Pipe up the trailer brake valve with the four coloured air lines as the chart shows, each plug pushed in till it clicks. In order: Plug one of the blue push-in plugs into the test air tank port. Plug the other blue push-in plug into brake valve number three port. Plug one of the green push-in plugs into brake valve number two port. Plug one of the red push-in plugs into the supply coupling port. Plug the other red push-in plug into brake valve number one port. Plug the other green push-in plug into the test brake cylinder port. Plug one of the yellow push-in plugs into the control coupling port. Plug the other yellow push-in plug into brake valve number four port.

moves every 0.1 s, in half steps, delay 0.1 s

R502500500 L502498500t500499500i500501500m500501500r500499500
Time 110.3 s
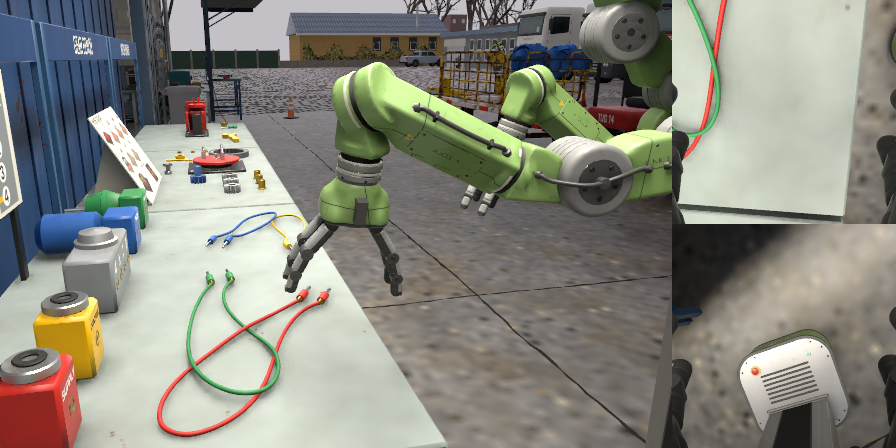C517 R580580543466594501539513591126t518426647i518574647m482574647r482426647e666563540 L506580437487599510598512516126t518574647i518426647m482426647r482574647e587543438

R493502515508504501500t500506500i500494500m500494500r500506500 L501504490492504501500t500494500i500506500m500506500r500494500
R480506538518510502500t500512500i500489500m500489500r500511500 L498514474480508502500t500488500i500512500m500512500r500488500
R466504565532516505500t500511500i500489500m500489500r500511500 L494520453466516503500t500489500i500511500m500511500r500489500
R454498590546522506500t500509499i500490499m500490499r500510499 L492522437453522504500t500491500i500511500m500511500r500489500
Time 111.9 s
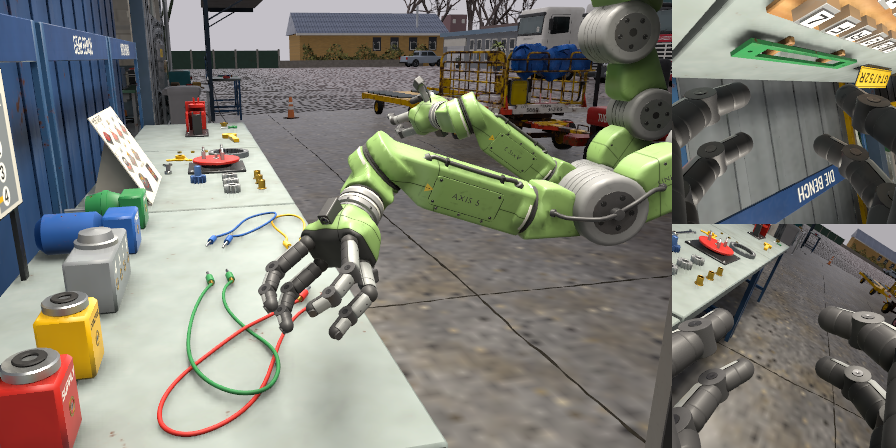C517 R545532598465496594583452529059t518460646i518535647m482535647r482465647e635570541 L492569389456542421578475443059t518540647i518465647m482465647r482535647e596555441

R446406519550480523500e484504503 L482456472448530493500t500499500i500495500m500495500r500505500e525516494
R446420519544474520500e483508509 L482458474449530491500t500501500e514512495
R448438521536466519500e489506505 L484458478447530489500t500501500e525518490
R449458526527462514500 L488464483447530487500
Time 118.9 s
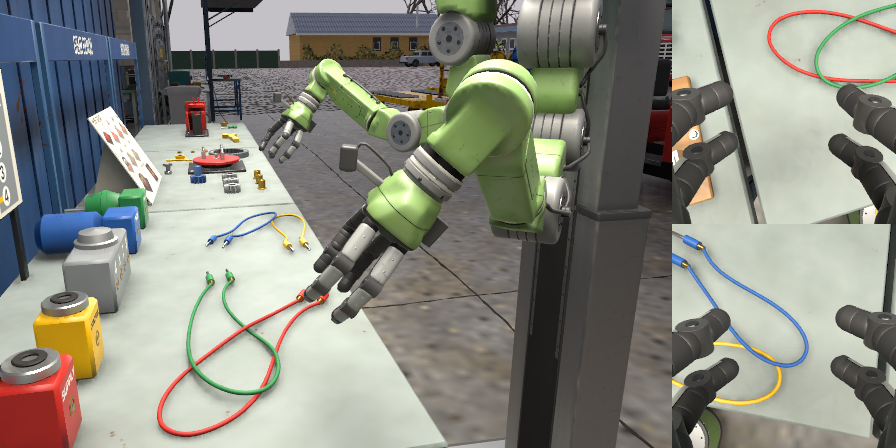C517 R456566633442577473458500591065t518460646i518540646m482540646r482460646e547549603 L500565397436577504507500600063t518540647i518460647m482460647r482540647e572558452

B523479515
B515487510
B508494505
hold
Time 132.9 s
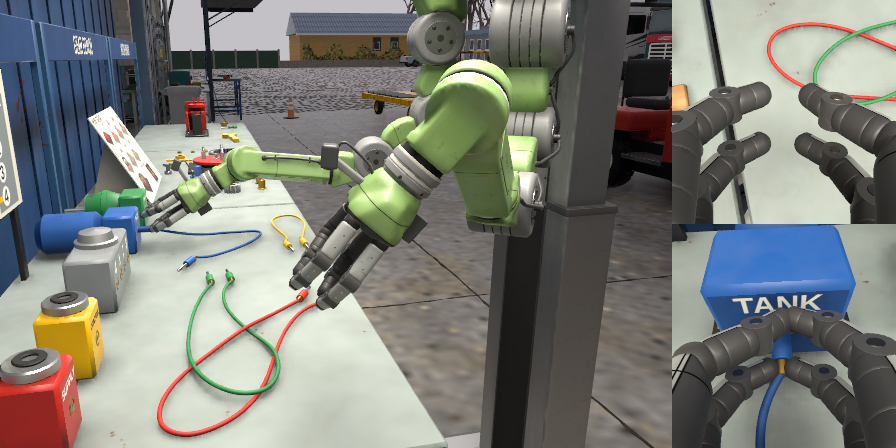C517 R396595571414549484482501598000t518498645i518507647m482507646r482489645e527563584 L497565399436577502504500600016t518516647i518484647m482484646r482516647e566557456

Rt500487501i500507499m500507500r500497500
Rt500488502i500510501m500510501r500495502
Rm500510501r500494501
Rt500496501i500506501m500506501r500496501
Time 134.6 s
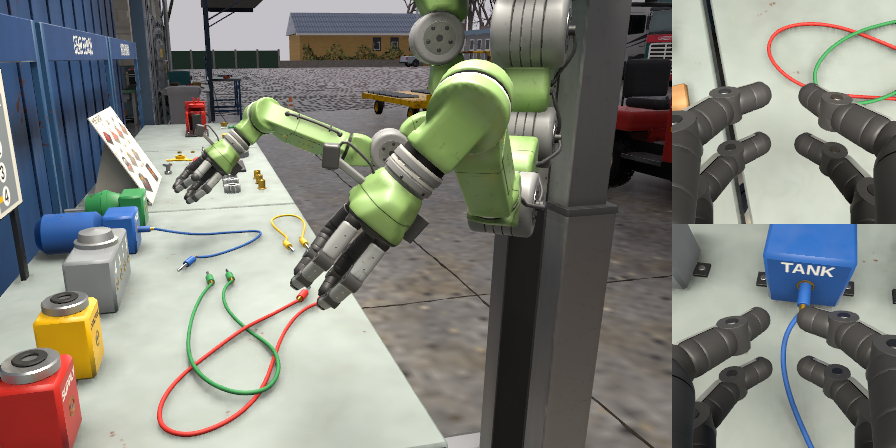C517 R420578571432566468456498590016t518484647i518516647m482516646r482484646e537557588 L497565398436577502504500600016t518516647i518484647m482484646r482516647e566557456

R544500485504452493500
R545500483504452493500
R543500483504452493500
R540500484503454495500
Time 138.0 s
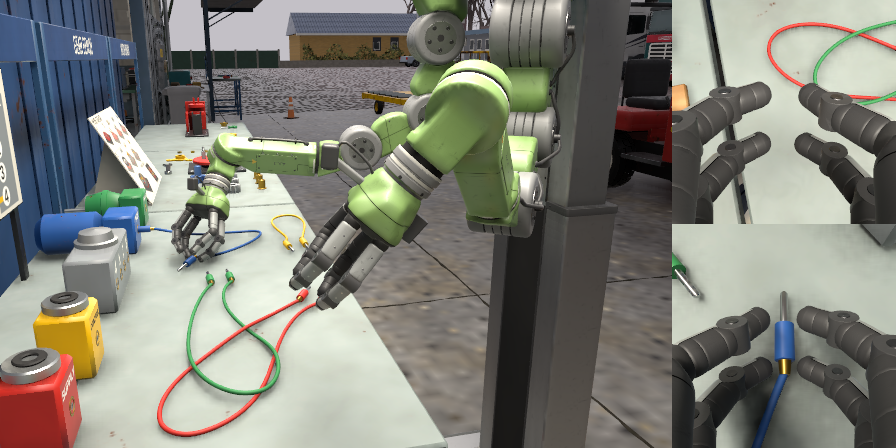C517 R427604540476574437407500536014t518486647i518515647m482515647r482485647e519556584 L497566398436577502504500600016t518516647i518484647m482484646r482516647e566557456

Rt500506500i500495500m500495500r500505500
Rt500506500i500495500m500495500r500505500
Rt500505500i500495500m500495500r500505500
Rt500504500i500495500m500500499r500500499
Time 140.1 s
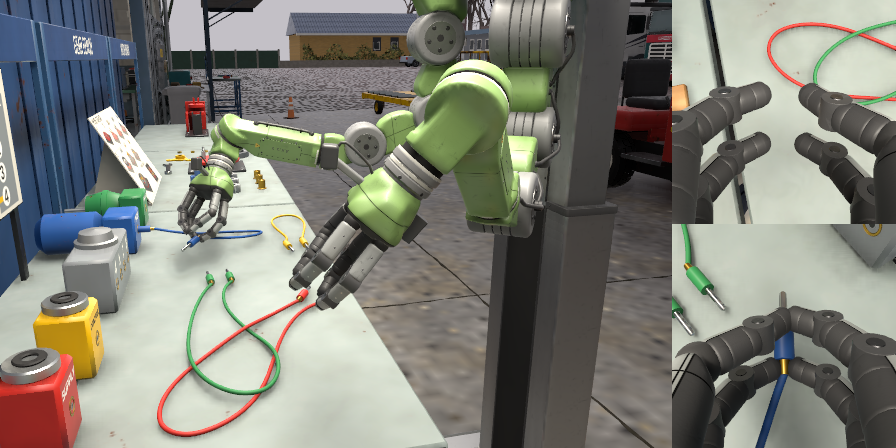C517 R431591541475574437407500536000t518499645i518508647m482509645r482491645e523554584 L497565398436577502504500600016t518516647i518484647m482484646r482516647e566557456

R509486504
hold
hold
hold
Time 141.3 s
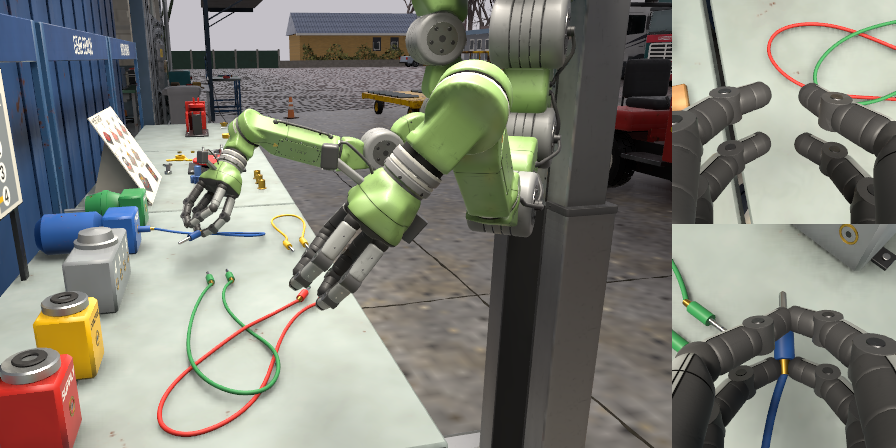C517 R431589536455571446422498562000t518499645i518508647m482509645r482491645e534559582 L497566398436577502503500600016t518516647i518484647m482484646r482516647e566557456

R502496474495544505500
R502496474495544505500
R501496476497542505500
R497498475497542505500
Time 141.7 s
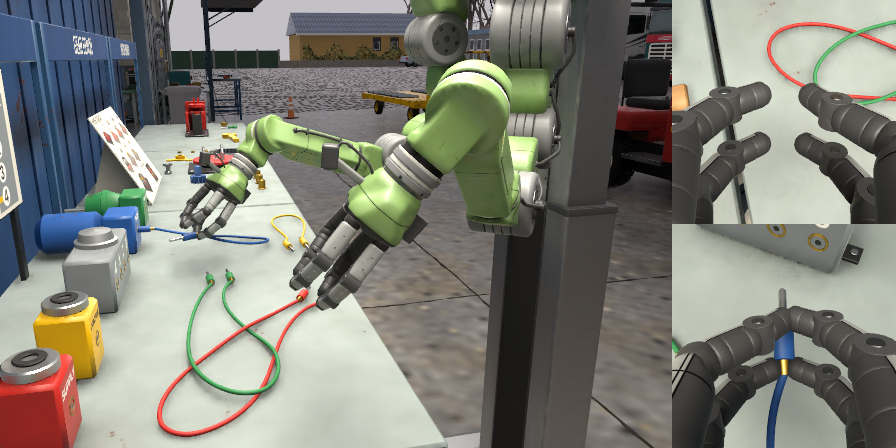C517 R430588530437568462446498584000t518499645i518508647m482509645r482491645e541560579 L497566398436577502504500600016t518516647i518484647m482484646r482516647e566557456

R488506473497544505500
R475516472495542505500
R462524477497534505500
R456526484497524503500
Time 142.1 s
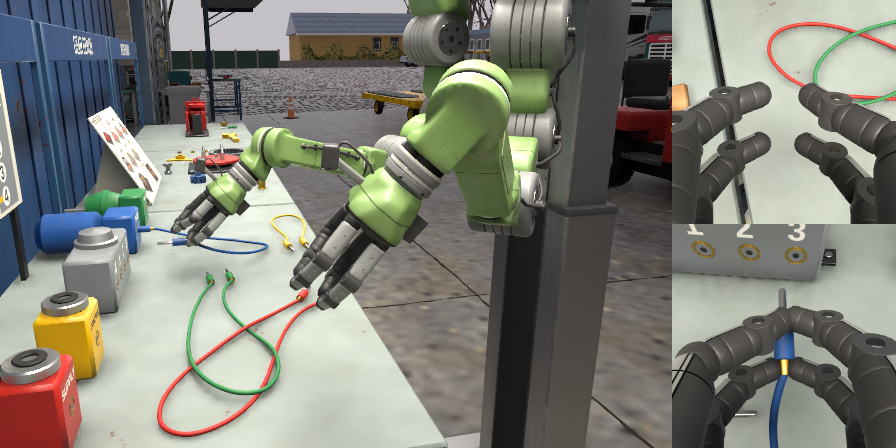C517 R425592525426565480474499597000t518499645i518508647m482509645r482491645e538561574 L497566398436577502503500600016t518516647i518484647m482484646r482516647e566557456

R463524492498514502500
R474518498500508502500
R487508501
hold
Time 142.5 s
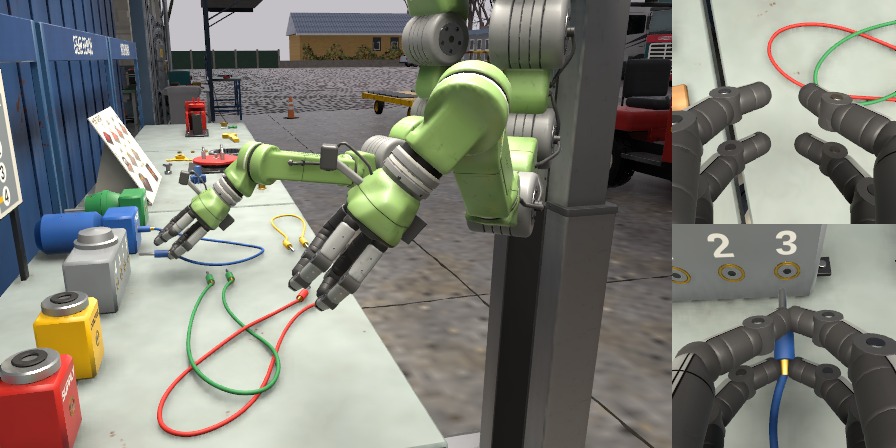C517 R418596523424563485481500598000t518499645i518508647m482509645r482491645e533560570 L497566398436577502504500600016t518516647i518484647m482484646r482516647e566557457

hold
hold
hold
R493500503501500494500
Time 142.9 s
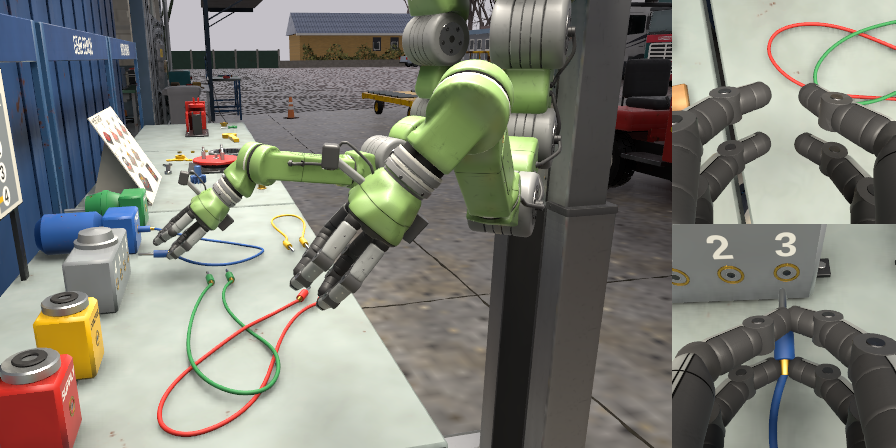C517 R418596523424563485481500598000t518499645i518508647m482509645r482491645e533560570 L497566398436577502504500600016t518516647i518484647m482484646r482516647e566557456

R487500503502500490500
R483498502502502490500
R481498502502502490500
R482498500
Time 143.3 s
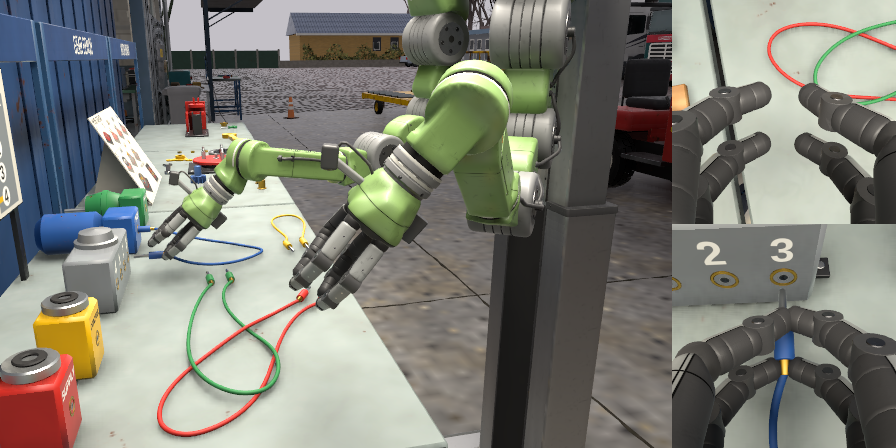C517 R414596523429569487482499598000t518499645i518508647m482509645r482491645e527557568 L497566398436577502504500600016t518516647i518484647m482484646r482516647e566557457

R484498499
R486498499
R490498500
hold
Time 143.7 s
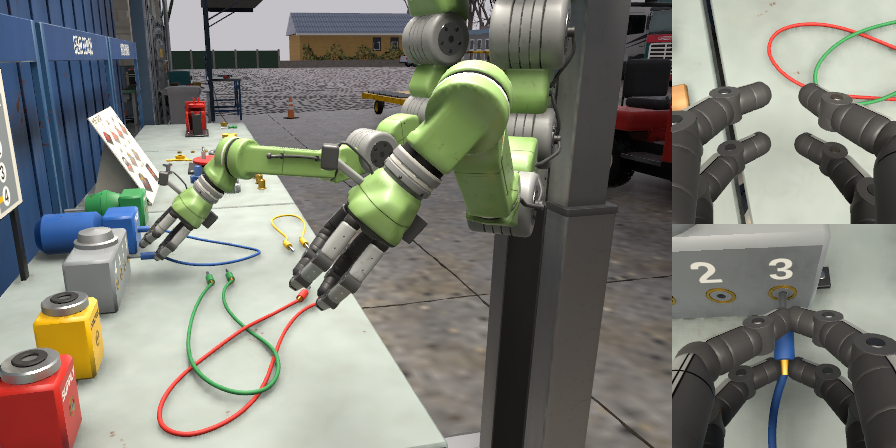C517 R411596522429570487482499598000t518499645i518508647m482509645r482491645e524555567 L497566398436577502504500600016t518516647i518484647m482484646r482516647e566557457

R500498502
hold
hold
R500498502498500508500
R498498502496500518500
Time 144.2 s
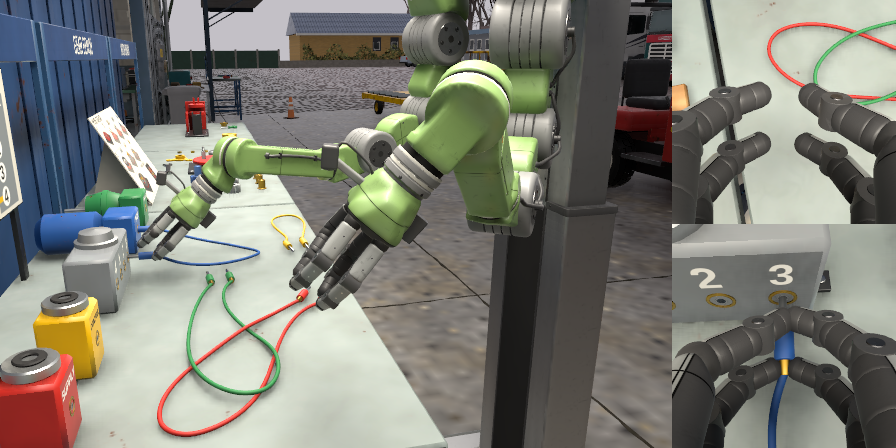C517 R411596522429569487482499598000t518499645i518508647m482509645r482491645e524556567 L497566398436577502504500600016t518516647i518484647m482484646r482516647e566557457

R496498501495500523500
R494498501494500525500
R494498501494500527500
R492498500494500527500
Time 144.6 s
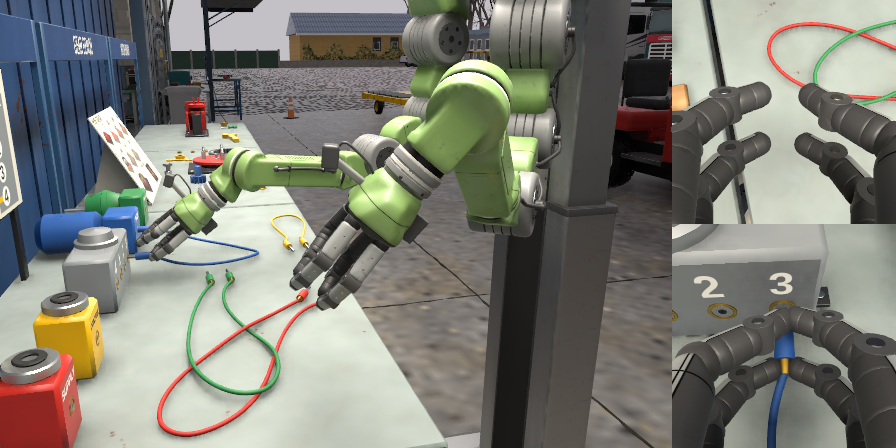C517 R409596522419556485482499598000t518499645i518508647m482509645r482491645e529561569 L497565398436577502504500600016t518516647i518484647m482484646r482516647e566557456

R486496499496500518500
R478492497
R470492496r500552448
R470494496
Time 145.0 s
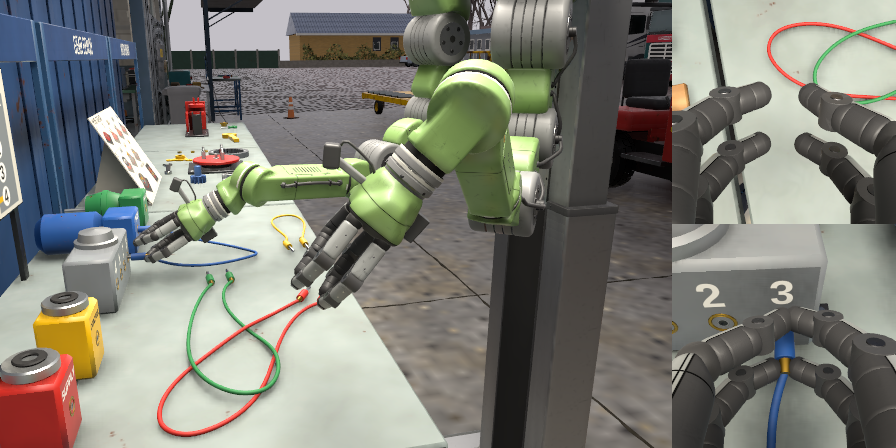C517 R407596522414548484481500598000t518499645i518508647m482509645r482491645e528562568 L497565399436577502504500600016t518516647i518484647m482484646r482516647e566557456

R478494497
R482492498
R492492500
R502494502
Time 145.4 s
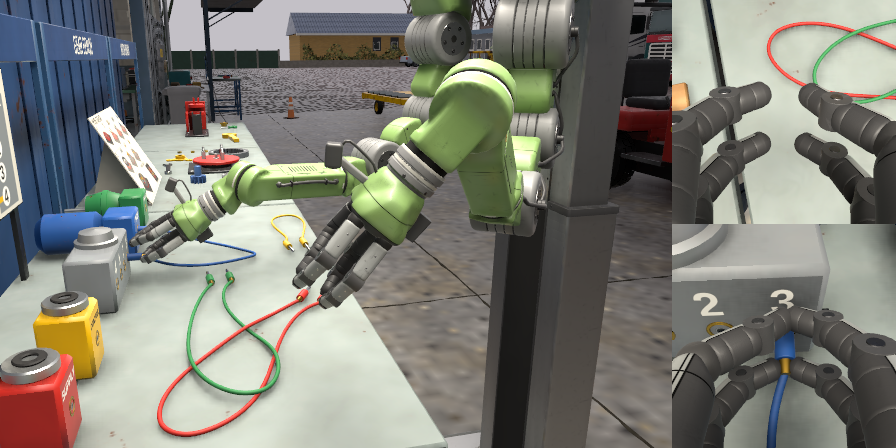C517 R406596521414549484482499598000t518499645i518508647m482510645r482491645e528562568 L498565399436576502504500600016t518516647i518484647m482484646r482516647e566557456

R503494503
hold
hold
R503496503500500500500
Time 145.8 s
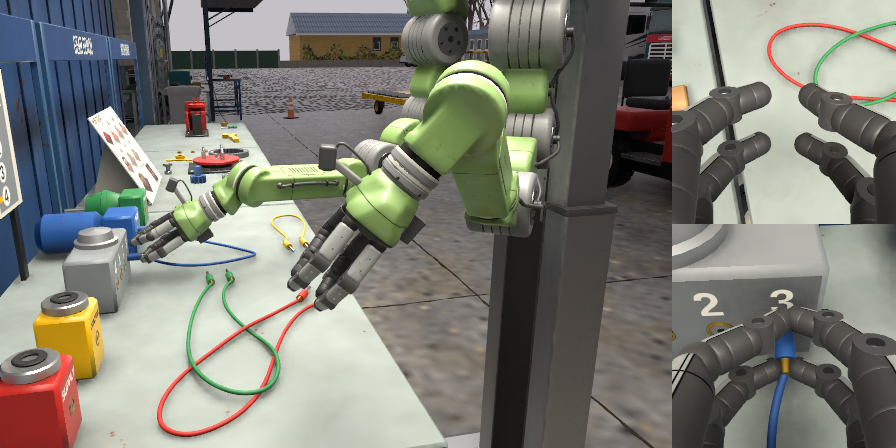C517 R406596521414548484482500598000t518499645i518508647m482510645r482491645e529562569 L497566398436577502504500600016t518516647i518484647m482484646r482516647e566557456

hold
hold
hold
R502498502500500500500
hold
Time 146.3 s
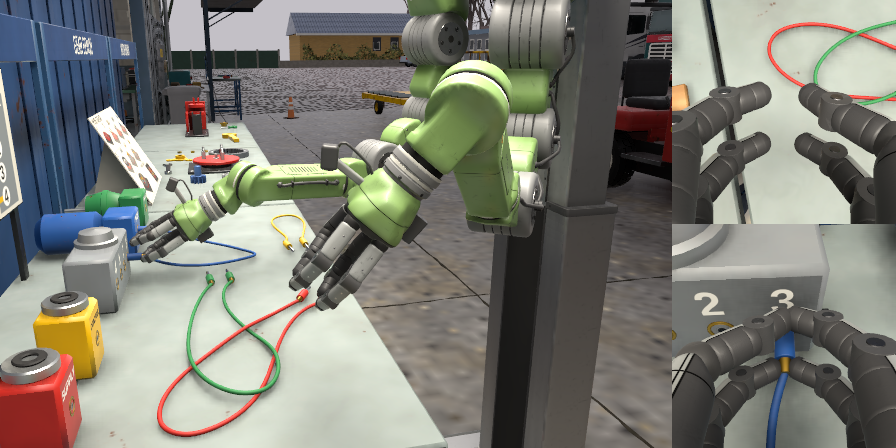C517 R407596521414549484481499598000t518499645i518508647m482509645r482491645e529562568 L497566398436577502504500600016t518516647i518484647m482484646r482516647e566557457

hold
hold
L499498506500502500500
Rt500536469i500448449m500451455r500549456 L489498524500510500500
Rt500517487i500467477m500469480r500530481 L478500546500518500500
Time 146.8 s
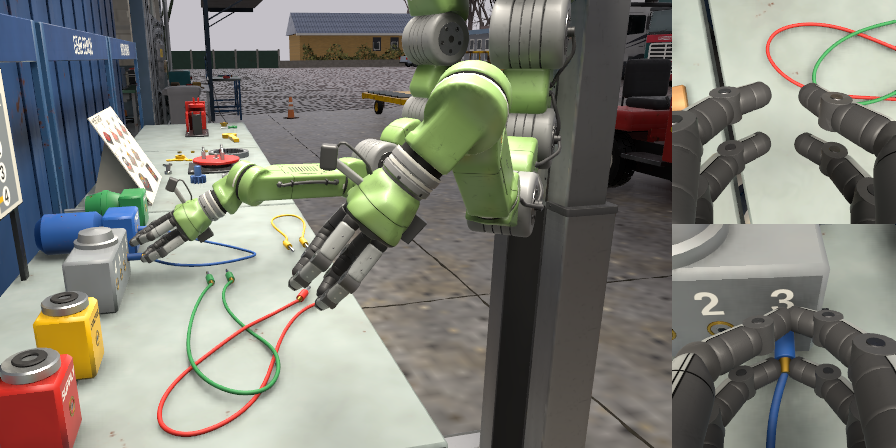C517 R407596521414549484481499598000t518500645i518508647m482509646r482491645e528562568 L496566400436577504507500600016t518516647i518484647m482484646r482516647e566557457

Rt500493499i500498496m500497498r500503498 L464502572500530502500
R505494503t500486501i500509499m500506501r500493501 L452502590502540502500
R513474505498500498500m500507501r500492501 L446502599502542502500
R527450508500500492500m500507501r500493502 L446502599502542502500
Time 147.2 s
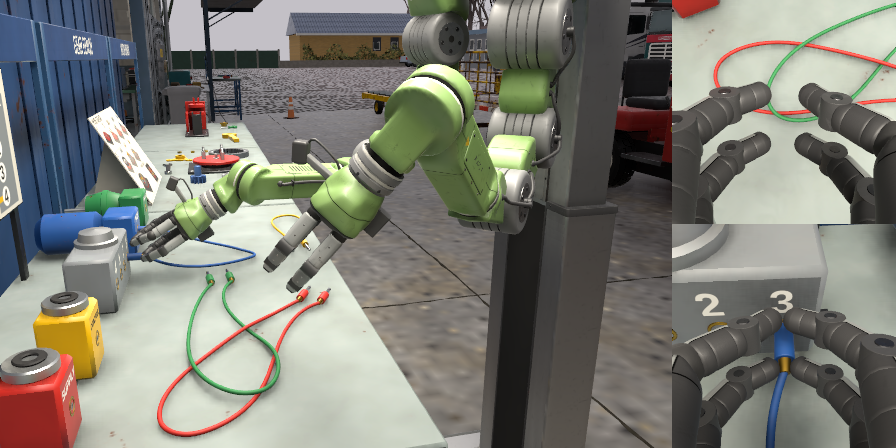C517 R408594522414549484481500598010t518487646i518512646m482514646r482486646e529562569 L486567419439576521533500595016t518516647i518484647m482484646r482516647e562557461

R554430516504498482500m500503501r500497501 L446504599502544500500
R575424531505496477500 L446504599502544500500e460498506
R574436563505496477500m500499500r500501500 L446504599502544502500
R555454594504494480500 L446508599502542502500
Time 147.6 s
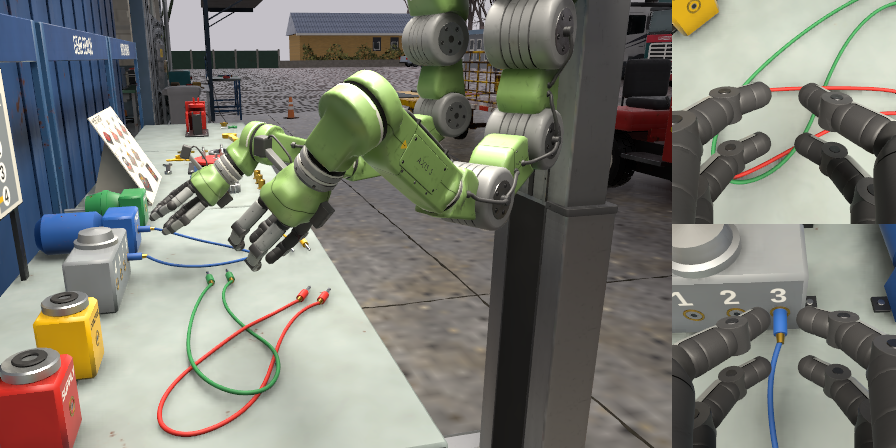C517 R421579529423561484479500598016t518484647i518516646m482517647r482483647e537558574 L474568440449575541562499579016t518516647i518484647m482484646r482516647e555556463

R530466615503492486500 L443512600502542502500
R508476624504492491500 L444514598502542502500
R495480628504492493500 L444518596502542502500
R492480629501492494500 L445520594502540502500
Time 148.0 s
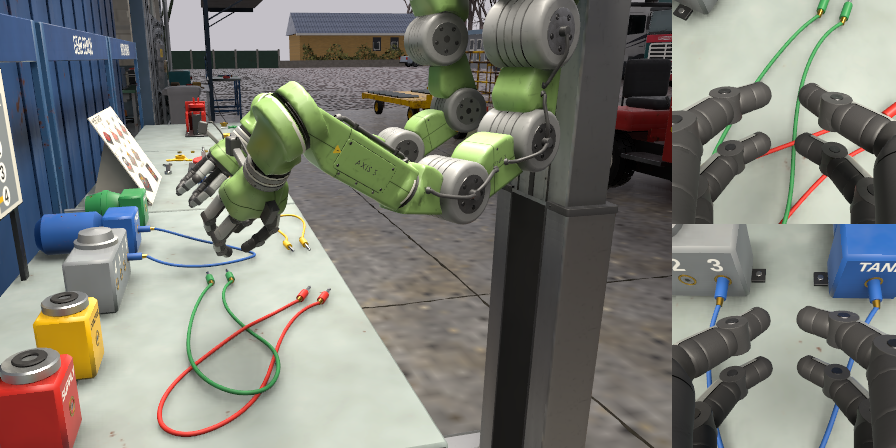C517 R425574555429567480473500596016t518484647i518516646m482516647r482484647e541556582 L461572462464575556584499555016t518516647i518484647m482484646r482516647e544553466

R501480627501492494500 L450520589502538502500
R512482625503492495500 L455518582502536502500
R524480624503492495500 L465514566500528502500
R533480620503492495500e497490516 L476508546500518502500e463496510
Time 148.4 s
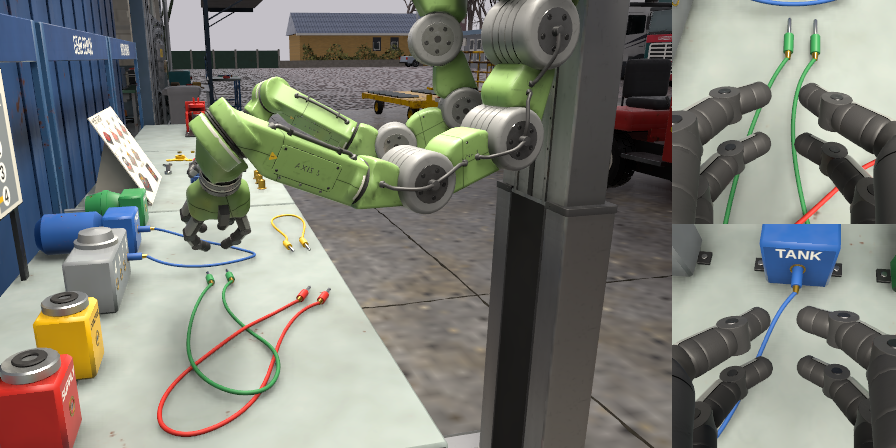C517 R426570582433570476467500594016t518484647i518516646m482516647r482484647e540554589 L451576480480574564595500530016t518516647i518484647m482484646r482516647e533550469

R542482616503492495500e499488531 L489504524500510502500
R551482613502494492500e501486531
R556480610502494492500e495484532
R554480610503492495500e490482535
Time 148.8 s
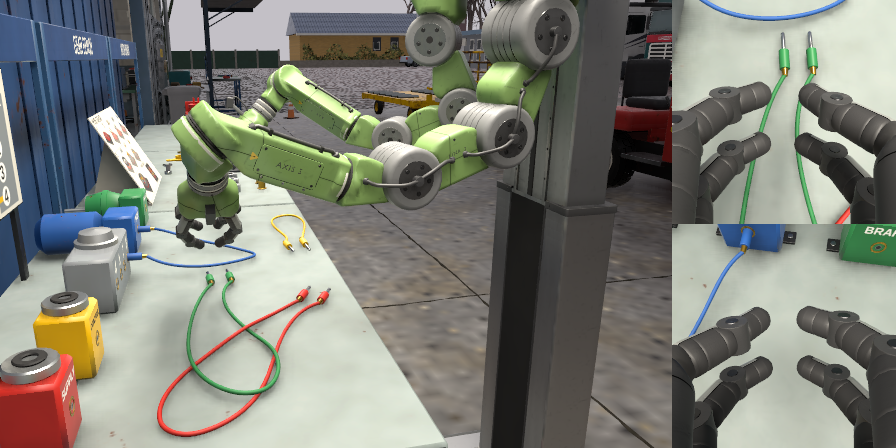C517 R437566607437573474461500592016t518484647i518516646m482516647r482484647e541551595 L449577484482574565597500526016t518516647i518484647m482484646r482516647e531549470

R542480607503492495500
R529482601503492495500
R519488582501494494500
R514490560
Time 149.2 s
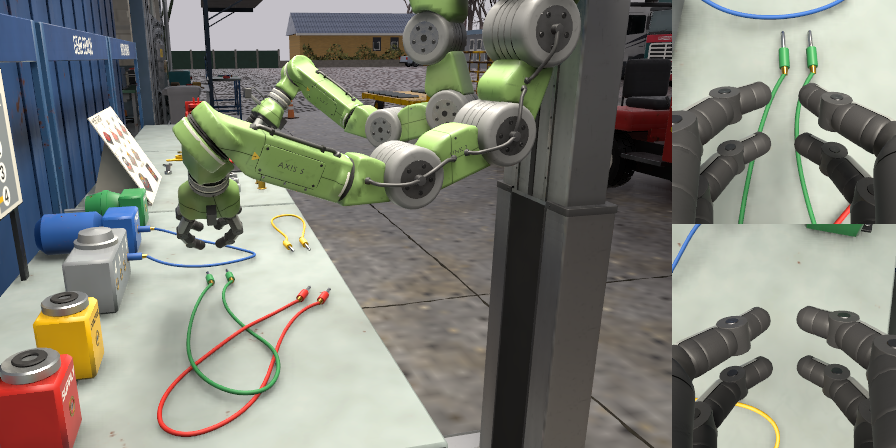C517 R444562629442576471455500589016t518484647i518516646m482516647r482484647e537545604 L449577484482574565597500526016t518516647i518484647m482484646r482516647e531549470

R510492531502500498500
R507496508502500498500
R502498498
hold
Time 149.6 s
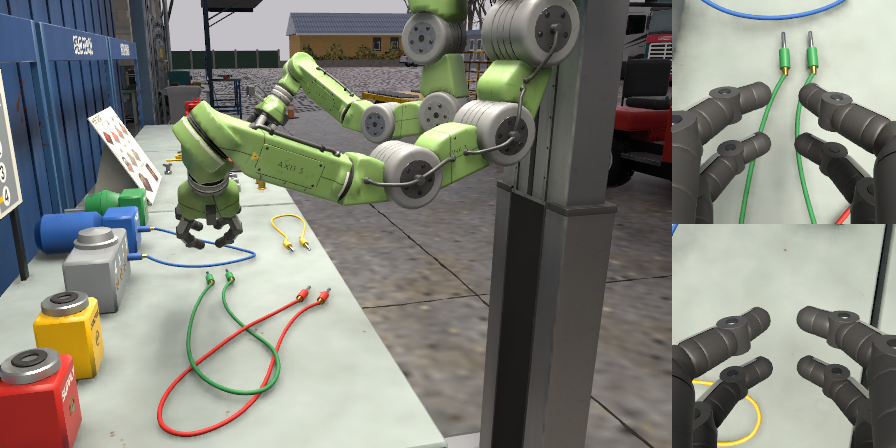C517 R445562633443577471455500589016t518484647i518516646m482516647r482484647e536544606 L449577484482574565597500526016t518516647i518484647m482484646r482516647e531549470

hold
L502498500
hold
R503498497
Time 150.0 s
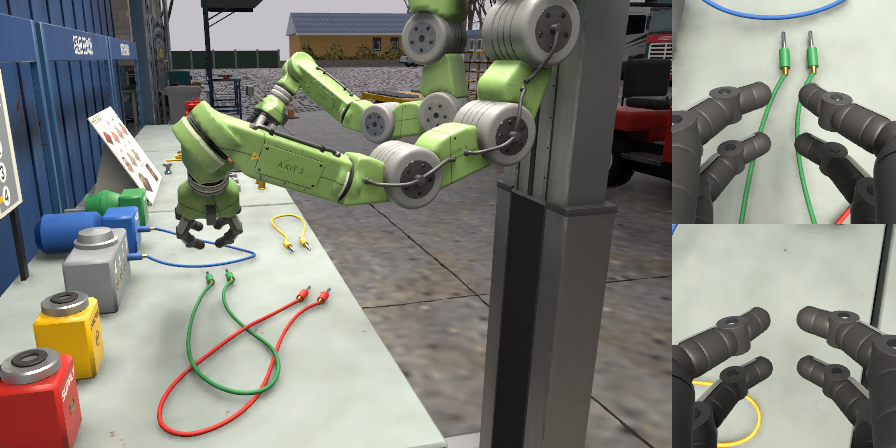C517 R445562633443577471455500589016t518484647i518516646m482516647r482484647e536544606 L449577484482574565597500526016t518516647i518484647m482484646r482516647e531549470

R503498497
hold
hold
L499512516500498500500
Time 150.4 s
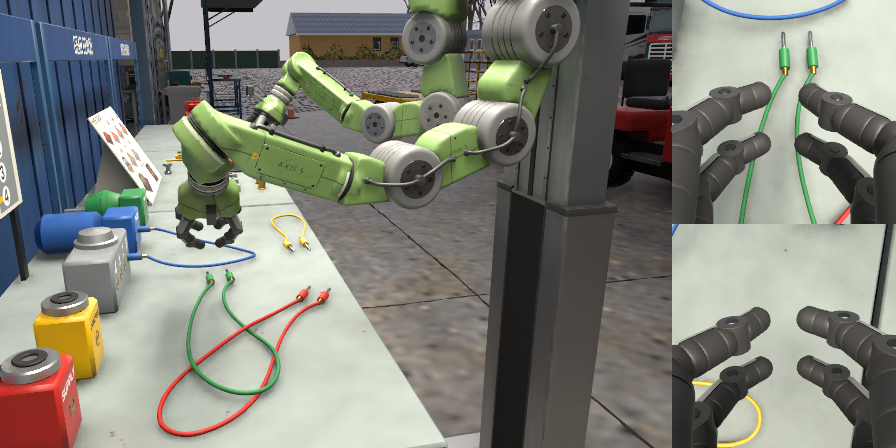C517 R445562633443577471455500589016t518484647i518516646m482516647r482484647e536544606 L449577484482574565597500526016t518516647i518484647m482484646r482516647e531549470

L494526536
L491540551500496500500
L489548561502494500500e506532528
L488550565
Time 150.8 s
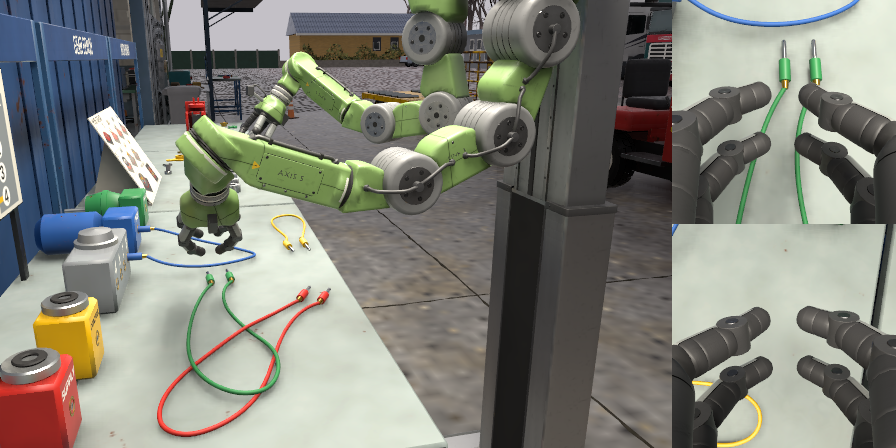C517 R445562633443577471455500589016t518484647i518516646m482516647r482484647e536545606 L447585494481574565596500529016t518516647i518484647m482484646r482516647e532554475

L486550563500496500500
L488554557500494502500
L491558551500494502500
L494552536
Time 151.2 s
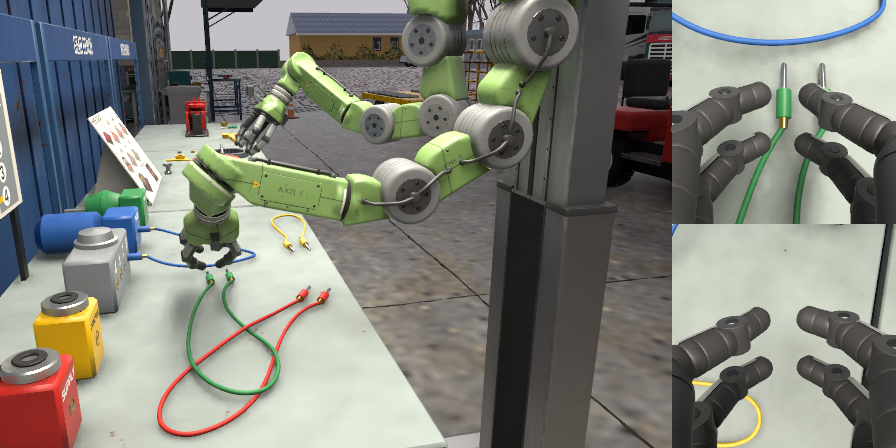C517 R445562633443577471455500589016t518484647i518516646m482516647r482484647e536545606 L444597507479574564595500532016t518516647i518484647m482484646r482516647e533559481

L498540518
R502498498 L501530506
L502520502
L502510500
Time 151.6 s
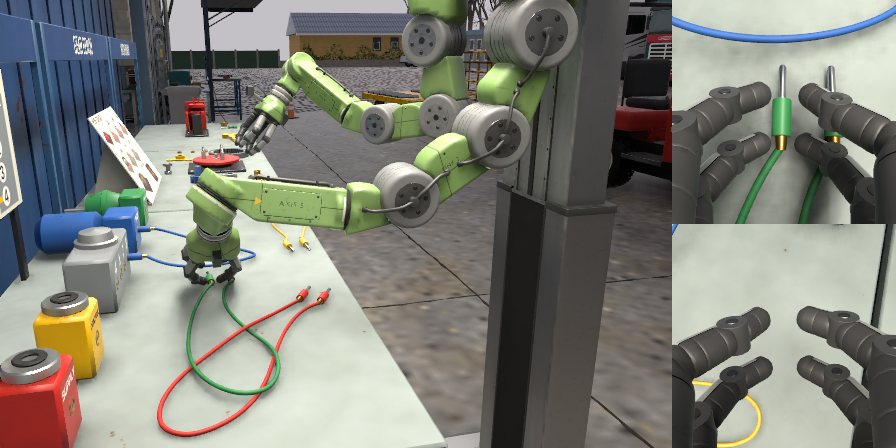C517 R444562633443577471455500589016t518484647i518516646m482516647r482484647e536545606 L443605510478574564595500532016t518516647i518484647m482484646r482516647e533560482

hold
hold
Lm500501500r500501500
Lm500508500r500491499
Lm500522490r500479490
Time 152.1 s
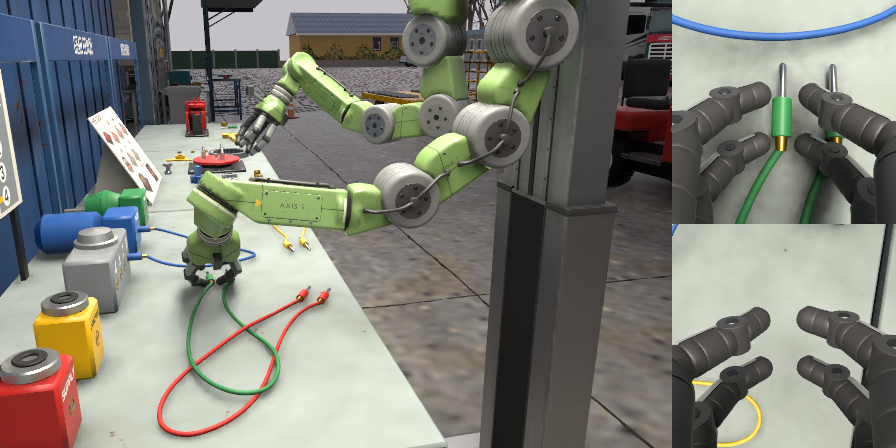C517 R445562633443577471455500589016t518484647i518516646m482516647r482484647e536545606 L443605510478574564595500532016t518516647i518484647m482484646r482515646e533560482

Lm500519490r500481491
Lm500516491r500485491
Lm500515492r500486492
hold
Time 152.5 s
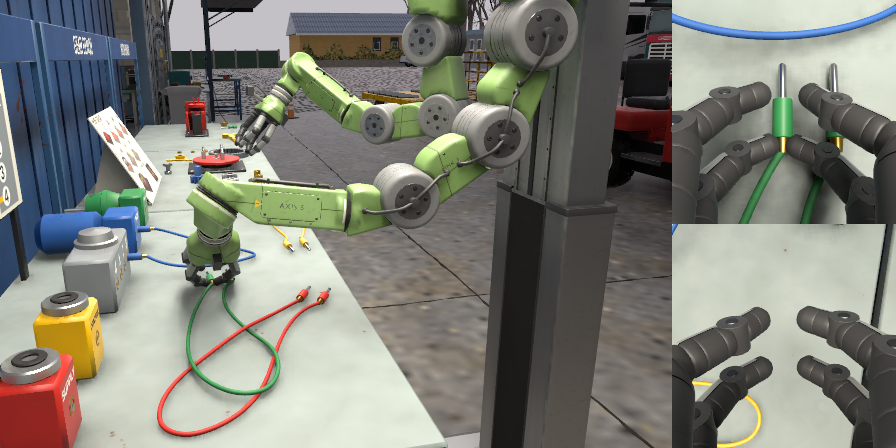C517 R444562633443577471455500589016t518484647i518516646m482516647r482484647e536545606 L443605510478574564595500532016t518516647i518484647m482490644r482509644e533560482

hold
Lm500514493
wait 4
L503496497
hold
hold
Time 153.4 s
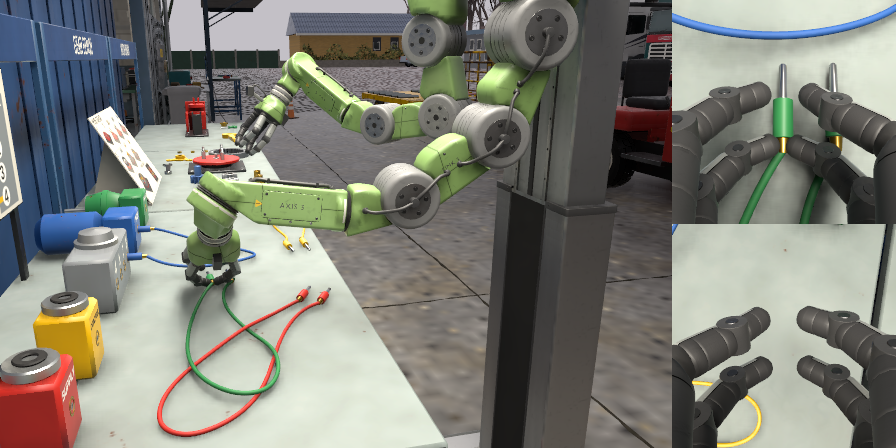C517 R445562633443577471455500589016t518484647i518516646m482516647r482484647e536545606 L443605510478574564595500532016t518516647i518484647m482490644r482509644e533560482

hold
L502488498e496486499
L502476498
L502456498
L504442499
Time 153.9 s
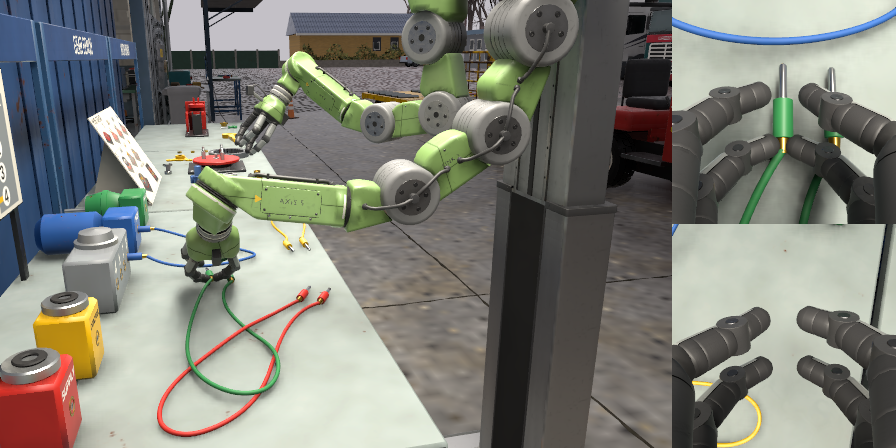C517 R445562633443577471455500589016t518484647i518516646m482516647r482484647e536544606 L443602510478574564595500532016t518516647i518484647m482490644r482509644e533558482

L502440500
L502456498
L500474498
L500490498
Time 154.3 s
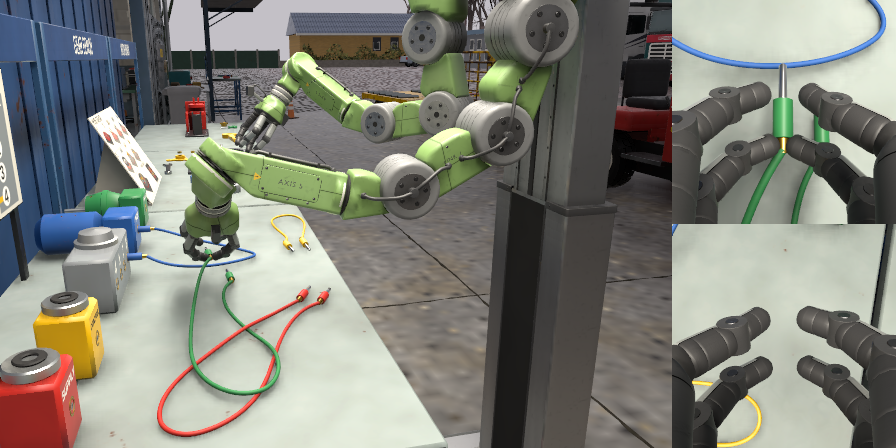C517 R445562633443577471455500589016t518484647i518516646m482516647r482484647e536544606 L443591510478574564595500533016t518516647i518484647m482490644r482509644e532556482

hold
hold
L500500500500494500500
L496500501500486500500
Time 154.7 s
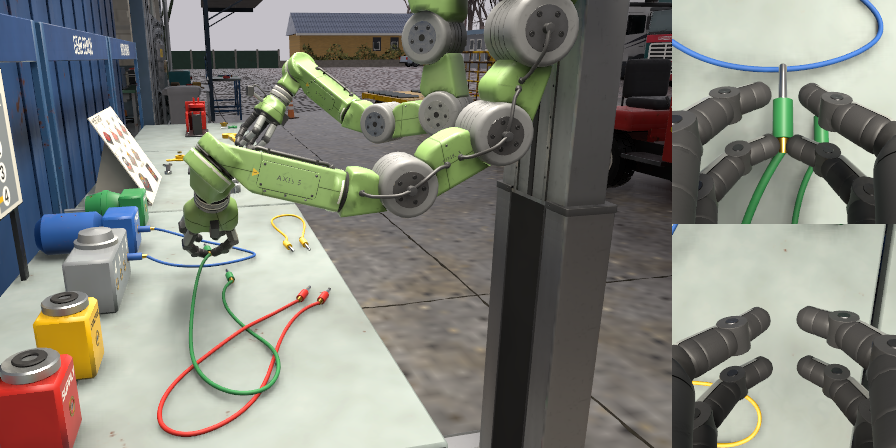C517 R444562633443577471455500589016t518484647i518516646m482516647r482484647e536544606 L443590510477574564594500533016t518516647i518484647m482490644r482509644e533556482

L492500500500478500500
L488500499500472500500
L486502499500470500500
L488506499500470500500
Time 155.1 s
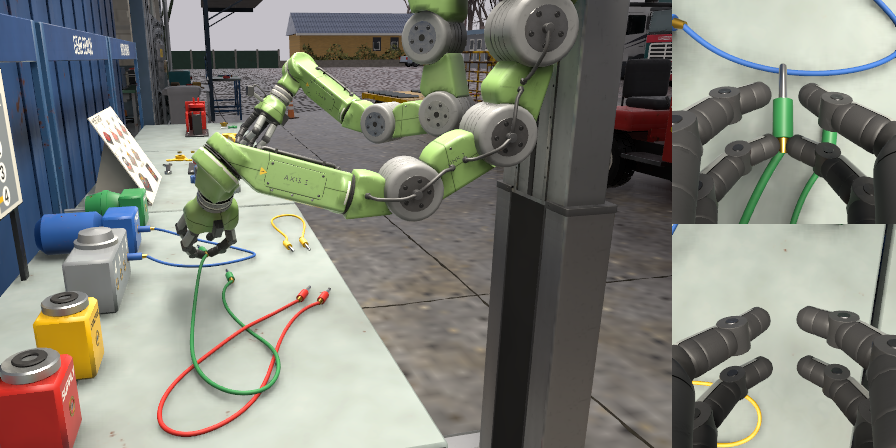C517 R445562633443577471455500589016t518484647i518516646m482516647r482484647e536544606 L440591510467574559587500549016t518516647i518484647m482490644r482509644e536558483

L487524501500474502500
L489544502500478502500
L494548499500486500500
L500542498500494500500
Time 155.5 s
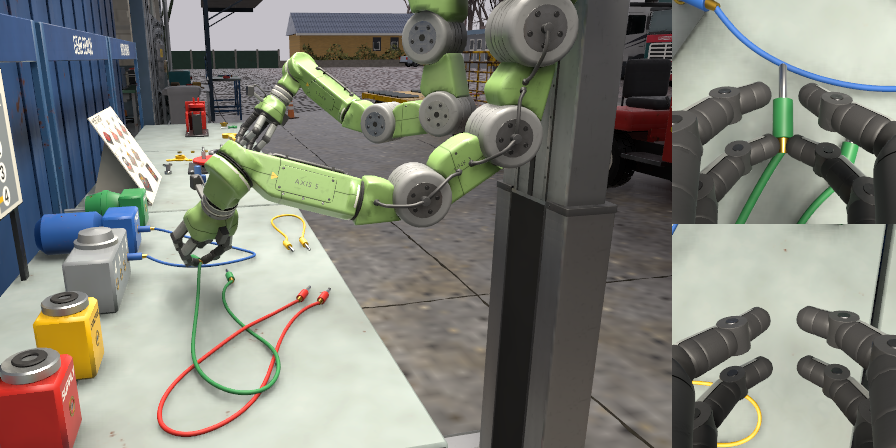C517 R445562633443577471455500589016t518484647i518516646m482516647r482484647e536544606 L436598510457574552577500564016t518516647i518484647m482490644r482509644e540562485

L502532498
L504522499
L502510498
hold
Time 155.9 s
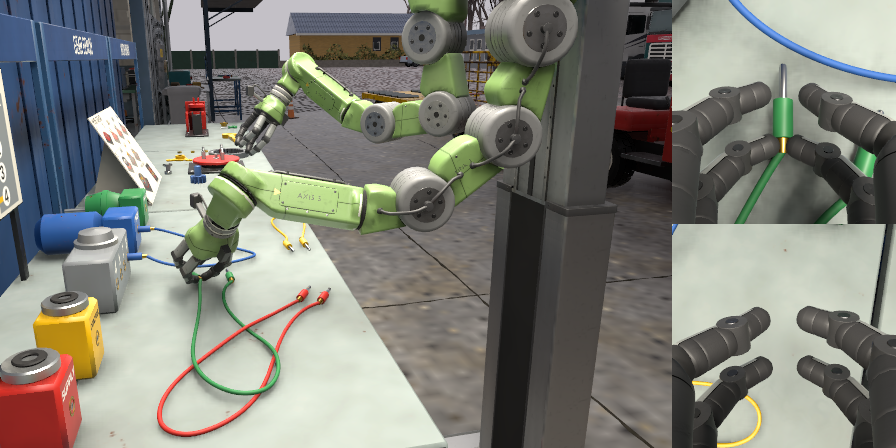C517 R444562633443577471455500589016t518484647i518516646m482516647r482484647e536544606 L436604510456574551576500565016t518516647i518484647m482490644r482509644e540563485

hold
Lt500502500i500498500m500491503r500509503
Lm500490503r500511503
Lm500489503r500512504
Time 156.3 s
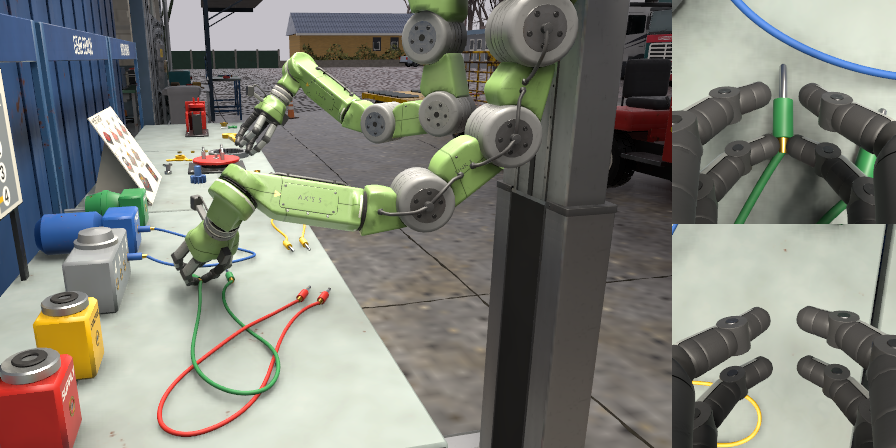C517 R445562633443577471455500589016t518484647i518516646m482516647r482484647e536544606 L436604510456574551576500565018t518517647i518483647m482487645r482512645e540563485

Lm500496501r500505501
Lm500501500r500499500
hold
hold
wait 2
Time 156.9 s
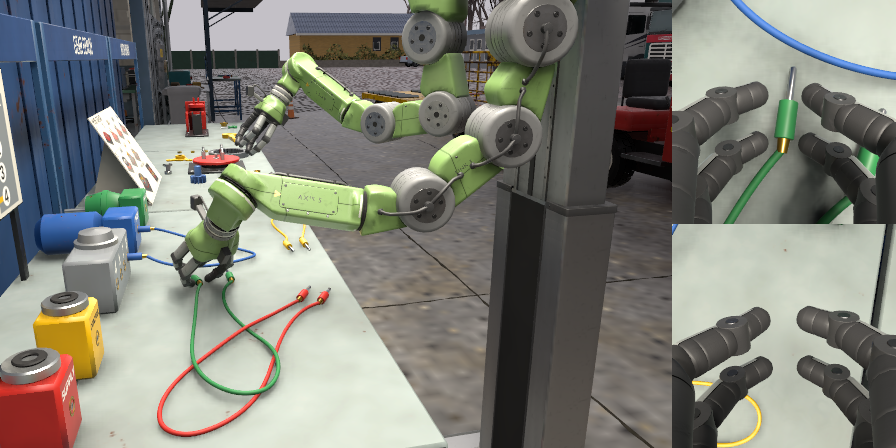C517 R445562633443577471455500589016t518484647i518516646m482516647r482484647e536544606 L436604510456574551576500565020t518518647i518482647m482482647r482518647e540563485

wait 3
L504500499
L505502497
L503504497
hold
hold
